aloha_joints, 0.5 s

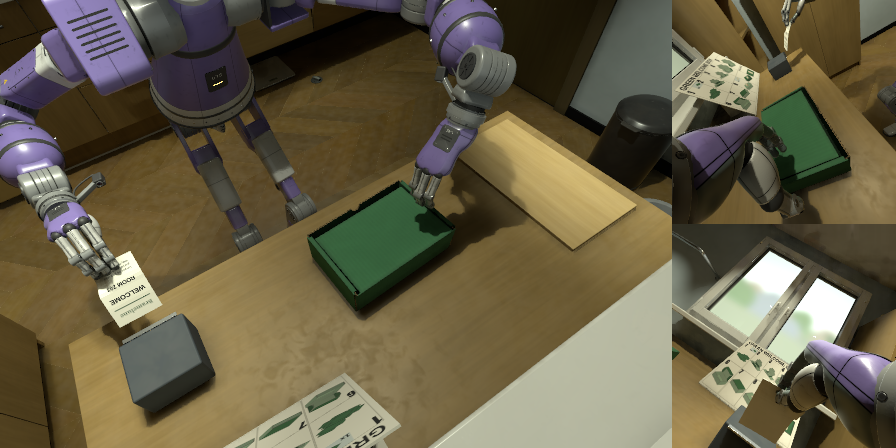R joints -32 43 42 134 39 2 17, 394 -365 183, 77 10 -63, 63 8 78, 0, tips 15 43 124, 20 54 126, 4 54 125, -12 48 121. L joints 110 48 -81 77 108 -72 -55, 569 208 138, -2 12 -99, -17 98 12, 67, tips 15 -6 124, 21 -88 125, 4 -88 126, -12 -88 122. Torso joints 380. Base. Camera 927 -207 722, -54 28 -79, 57 82 -9
[1.925, 0.831, -1.416, 1.345, 1.877, -1.251, -0.958, 0.70, 0.015, -0.006, 0.124, 0.021, -0.088, 0.125, 0.004, -0.088, 0.126, -0.012, -0.088, 0.122, -0.558, 0.743, 0.739, 2.347, 0.689, 0.036, 0.293, 0.00, 0.015, 0.043, 0.124, 0.020, 0.054, 0.126, 0.004, 0.054, 0.125, -0.012, 0.048, 0.121, 0.380, 0.000, 0.000, 0.000]

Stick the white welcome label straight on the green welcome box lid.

[1.936, 0.757, -1.415, 1.272, 1.862, -1.261, -0.953, 0.70, 0.015, -0.006, 0.124, 0.021, -0.087, 0.125, 0.004, -0.088, 0.125, -0.012, -0.089, 0.122, -0.021, 0.705, 0.435, 2.354, 0.557, -0.358, 0.287, 0.00, 0.017, 0.058, 0.118, 0.020, 0.043, 0.121, 0.005, 0.049, 0.122, -0.012, 0.048, 0.121, 0.380, 0.000, 0.000, 0.000]
